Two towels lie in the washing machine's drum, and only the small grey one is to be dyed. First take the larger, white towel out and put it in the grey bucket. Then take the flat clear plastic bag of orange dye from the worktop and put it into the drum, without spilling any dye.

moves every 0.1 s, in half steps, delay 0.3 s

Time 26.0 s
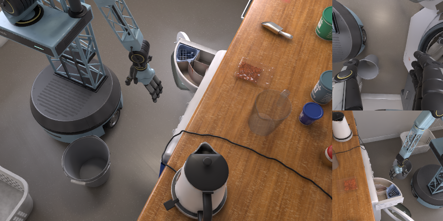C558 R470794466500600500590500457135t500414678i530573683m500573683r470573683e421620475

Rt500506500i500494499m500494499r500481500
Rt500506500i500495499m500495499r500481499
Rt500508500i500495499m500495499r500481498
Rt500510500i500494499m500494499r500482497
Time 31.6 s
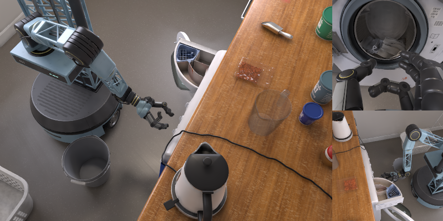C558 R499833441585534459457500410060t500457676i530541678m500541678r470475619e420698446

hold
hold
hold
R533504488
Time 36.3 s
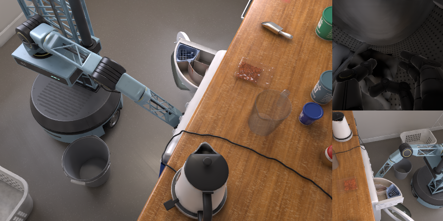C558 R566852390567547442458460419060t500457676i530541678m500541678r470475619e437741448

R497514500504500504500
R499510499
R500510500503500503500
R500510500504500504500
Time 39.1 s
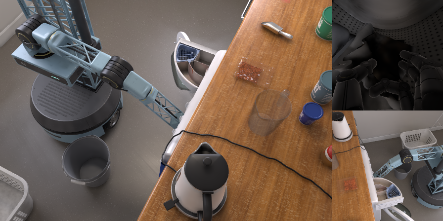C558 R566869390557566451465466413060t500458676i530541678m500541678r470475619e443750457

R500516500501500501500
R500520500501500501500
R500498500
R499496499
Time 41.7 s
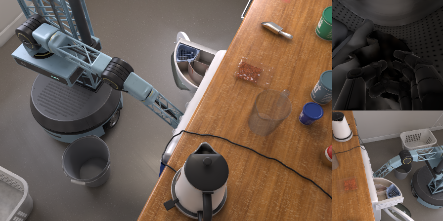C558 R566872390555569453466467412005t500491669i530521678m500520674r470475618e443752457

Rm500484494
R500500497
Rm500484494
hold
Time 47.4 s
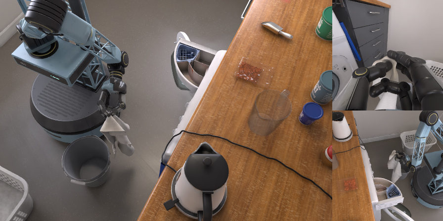C558 R430782421488526404401500512001t500501667i530506675m500525675r470475619e392662458

R399442485500538500500e446446556
R400442487500538500500e447448561
R403442487501538501500t500509494m500484494e454452568
R410446486501534501500e456462558
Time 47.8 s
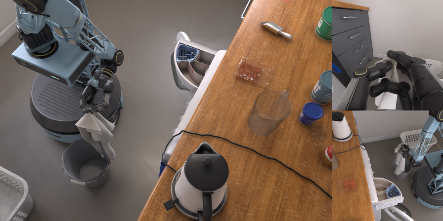C558 R410770419466526410407500536001t500501667i530506675m500525675r470475619e382649470

R421454489500532500500
R432462489500528500500
R444466492500524500500e479484533
R455472493500518500500e486488532
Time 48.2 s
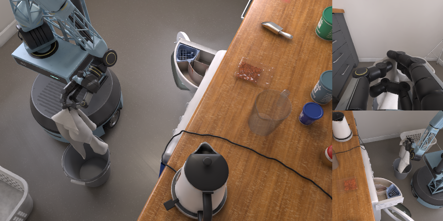C558 R390760416446527420417500556001t500502666i530506675m500526675r470475619e372640481

R469480496500514500500
R483490497
R494496500
hold
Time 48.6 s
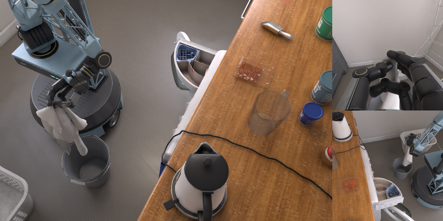C558 R380754415435527428426500567000t500502666i530506675m500526675r470475619e367637487

hold
hold
hold
hold
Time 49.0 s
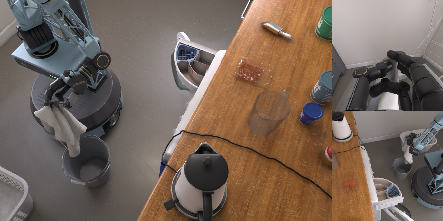C558 R380754415435527429427500568000t500502666i530506675m500526675r470475619e367637487

hold
hold
hold
hold
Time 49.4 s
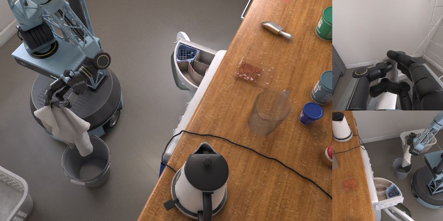C558 R380754415435527429427500568000t500502666i530506675m500526675r470475619e367637487

hold
hold
hold
hold
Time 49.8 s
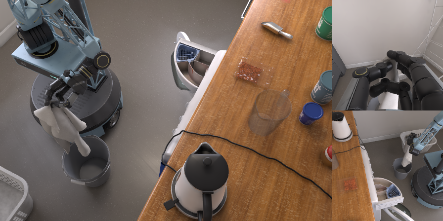C558 R380754415435527429427500568000t500502666i530506675m500526675r470475619e367637487

hold
hold
hold
hold
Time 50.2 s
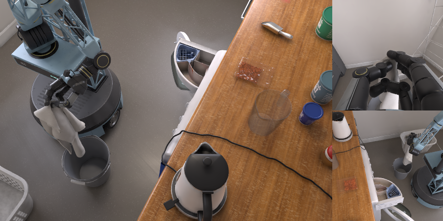C558 R380754415435527429427500568000t500502666i530506675m500526675r470475619e367637487

hold
hold
hold
hold
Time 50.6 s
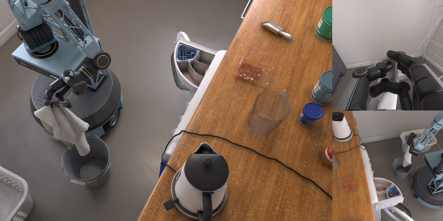C558 R380754415435527429427500568000t500502666i530506675m500526675r470475619e367637487

hold
hold
hold
hold
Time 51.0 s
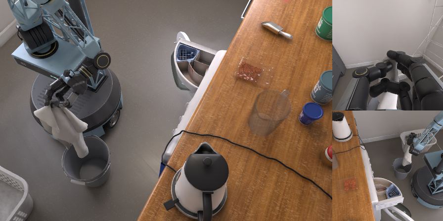C558 R380754415435527429427500568000t500502666i530506675m500526675r470475619e367637487

hold
hold
hold
hold
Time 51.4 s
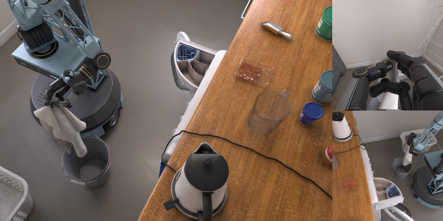C558 R380754415435527429427500568000t500502666i530506675m500526675r470475619e367637487

hold
hold
hold
hold
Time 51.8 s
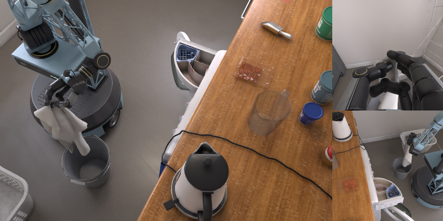C558 R380754415435527429427500568000t500502666i530506675m500526675r470475619e367637487

hold
hold
hold
hold
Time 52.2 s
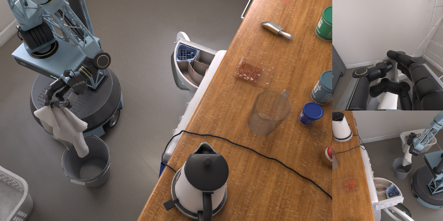C558 R380754415435527429427500568000t500502666i530506675m500526675r470475619e367637487

hold
hold
hold
hold
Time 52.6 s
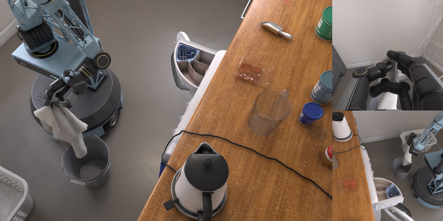C558 R380754415435527429427500568000t500502666i530506675m500526675r470475619e367637487

hold
hold
hold
hold
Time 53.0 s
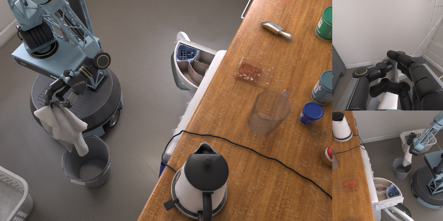C558 R380754415435527429427500568000t500502666i530506675m500526675r470475619e367637487

hold
hold
hold
hold
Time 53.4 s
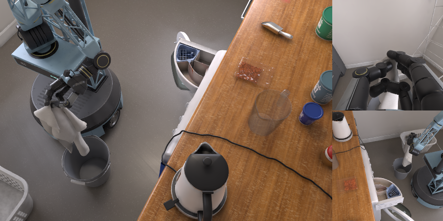C558 R380754415435527429427500568000t500502666i530506675m500526675r470475619e367637487

hold
hold
hold
hold
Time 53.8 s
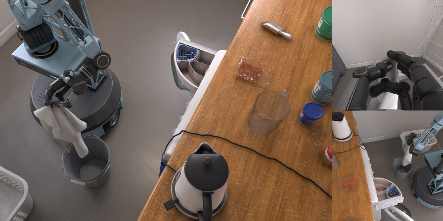C558 R380754415435527429427500568000t500502666i530506675m500526675r470475619e367637487

hold
hold
hold
hold
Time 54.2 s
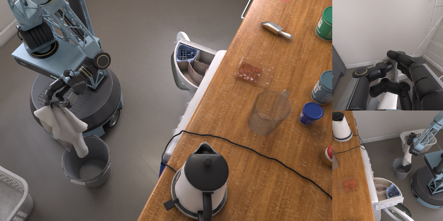C558 R380754415435527429427500568000t500502666i530506675m500526675r470475619e367637487

hold
hold
R501526499501500499500
R500558497504498496500
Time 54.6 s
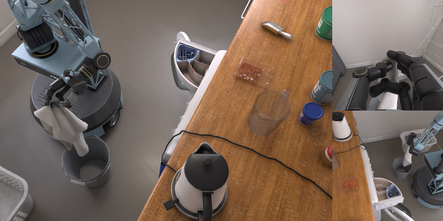C558 R380754415435527429427500568000t500502666i530506675m500526675r470475619e367637487

R502590496507496493500
R503606497510494490500
R503618497513494491500
R501622499515492489500
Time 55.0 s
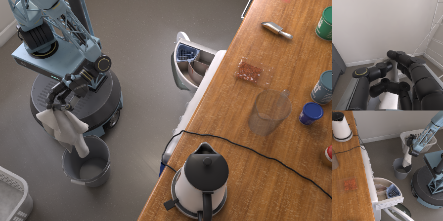C558 R380764414436530429426500567000t500502666i530506675m500526675r470475619e372641480

R501622499515492486500
R501622499515492486500
R500620500516490488500e544556445
R499618501517488486500e543556455
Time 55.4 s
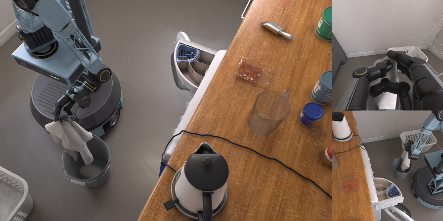C558 R381790414442541429423500563000t500502666i530506675m500526675r470475619e383653464

R499616501517488486500e541556456
R497620500520490487500e533564444
R499622501520490487500e525572436
R499622501520490487500e535574453
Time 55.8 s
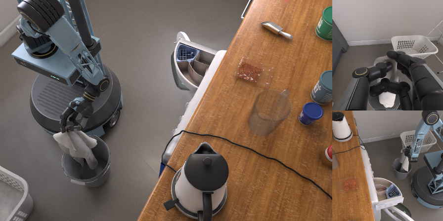C558 R381816413451552430418500558001t500502666i530506675m500526675r470475619e393666453

R500622500519488488500e537578457
R500620500519488488500e523584446
R497622500519488488500e515588440
R497620500519488488500e525590457
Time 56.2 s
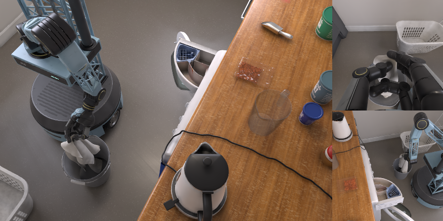C558 R381842413460565435414499552001t500502666i530506675m500526675r470475619e402683442

R499622501519486491500e520596457
R500620500517486492500e518600461
R497618500514486492500e525602471
R500610500511484495500e518600472
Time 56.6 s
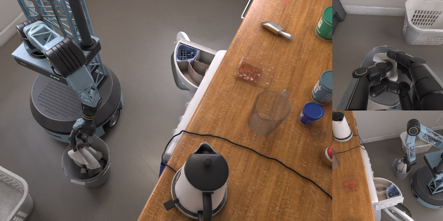C558 R381868413470575441410499544001t500502666i530506675m500526675r470475619e407703431

R497598500510484496500e497592465
R499588499509486495500e486584464
R500574500507488496500e488568473
R500560500506490497500e502558490
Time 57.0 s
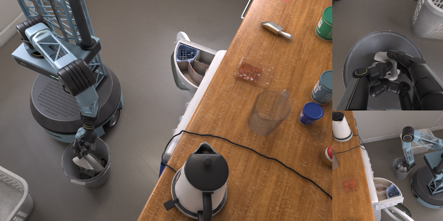C558 R380892413479581445406499535001t500502667i530506675m500526675r470475619e411725425

R500534500e508532500
Re506512503
R500500500
R500500500501500499500
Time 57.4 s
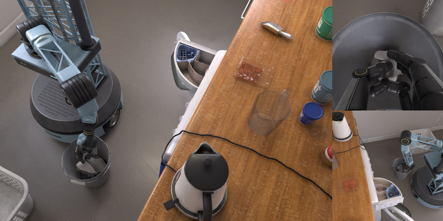C558 R380905413483583447404499528001t500502667i530506675m500526675r470475619e411737423

hold
hold
hold
hold
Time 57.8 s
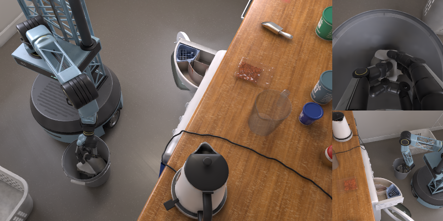C558 R380905413484583447404500528001t500502667i530506675m500526675r470475619e410737422

hold
hold
hold
hold
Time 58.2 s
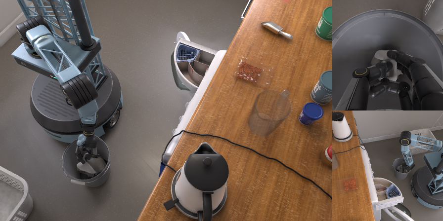C558 R380905413484583447404500528001t500502667i530506675m500526675r470475619e410737422

hold
hold
hold
hold
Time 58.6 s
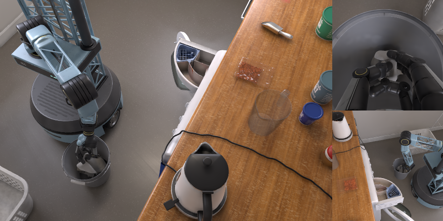C558 R380905413484583447404500528001t500502667i530506675m500526675r470475619e410737422

hold
hold
hold
R500498500t500472510i500514503m500493503r500518540
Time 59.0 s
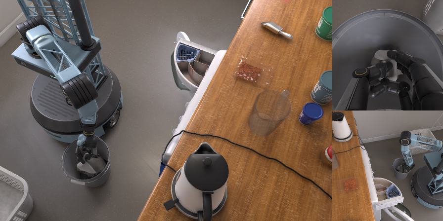C558 R380905413484583447404500528001t500502667i530506675m500526675r470475619e410737422

R500496500t500463511i500517503m500496504r500547559
Rt500457509i500518502m500501503r500543545
R500494500t500476503i500514501m500509501r500533518
R500466500500494500500t500491499i500512500m500512499r500524506
R499432501500488500500t500497499i500512500m500512499r500520504e494436511
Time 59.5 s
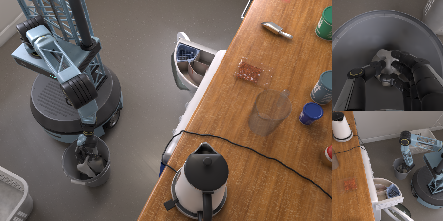C558 R380905413484583447404500528028t500471677i530522678m500522679r470510672e410736422

R499402501500484500500t500495499i500512500m500512499r500518502e490402518
R501388501500482500500t500492500i500512500m500512500r500514501e482384525
R508384503501480499500t500490500i500511500m500512500r500512500e474376530
R517390506503476500500t500489500i500511500m500512500r500512500e473378539
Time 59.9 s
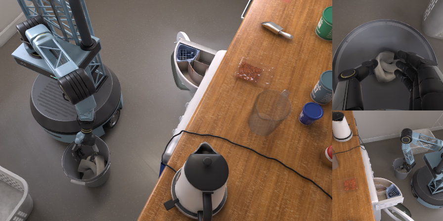C558 R381893413488583446402500521053t500460676i530537678m500536678r470536678e409724424

R527396508503474500500t500488500i500511500m500511500r500511500e474380546
R541404511506470500500t500488500i500512500m500511500r500511500e474382554
R553408513508468500500r500508500e470384561
R563412515508464500500e467386570
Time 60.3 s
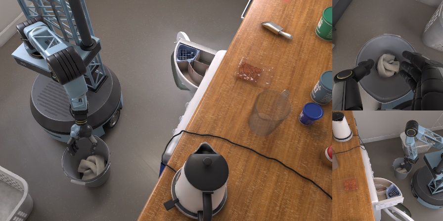C558 R384869415497584446400500505079t500448676i530550678m500551678r470551678e404698432

R572416518510462502500e464392575
R579418520513460502500e462396579
R584414520513458502500e459400585
R588410521513458505500e455406589
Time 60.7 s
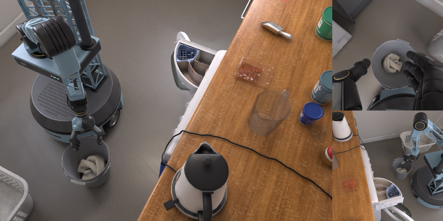C558 R397851418510587452402499479094t500441676i530558678m500558678r470558678e397675446

R593406523511458506500e453414593
R595402523513458505500e453424593
R597400522511462506500e457436592
R597398522510464507500t500499500
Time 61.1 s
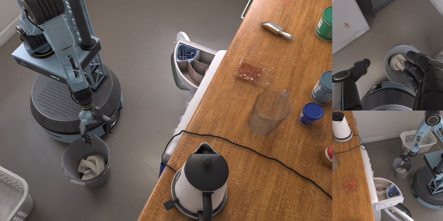C558 R416832423519591463413499451094t500440676i530558678m500558678r470558678e389655465

R598396523510468507500
R597396522510472507500e477466569
R597396522510476507500e476474553
R593396520507478507500
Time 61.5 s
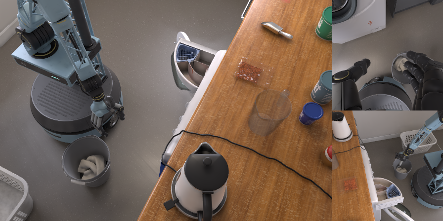C558 R436811428523594475429499430095t500440676i530558678m500558678r470558678e383643485

R595396523505482506500
R595394523505484506500e484490518
R594394521505486506500
R591394521505488506500
